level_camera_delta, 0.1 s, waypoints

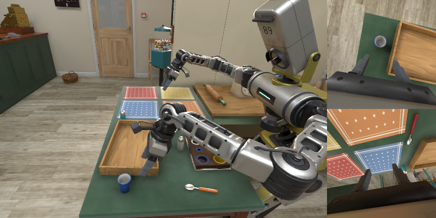R 21 383 1032, -47 88 -5, 11 0 -99, 60. L -43 435 438, -40 92 -2, -4 0 100, 67. Base. Camera 543, 2 46 89, 100 -4 0

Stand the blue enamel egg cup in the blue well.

R500500500500500498500 L460515489500500500500 B500500500
